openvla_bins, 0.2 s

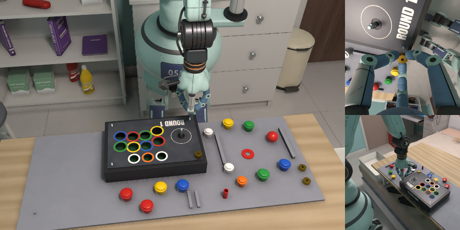R 57 -20 1015, -1 72 69, 14 -69 71, 14, tips 0 -15 146, 13 7 146, -14 8 146. Base. Camera 1583, 1 -71 -70

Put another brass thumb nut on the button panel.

126 128 128 128 128 128 0 128 128 128 128 128 128 128 128 128 128 128 128
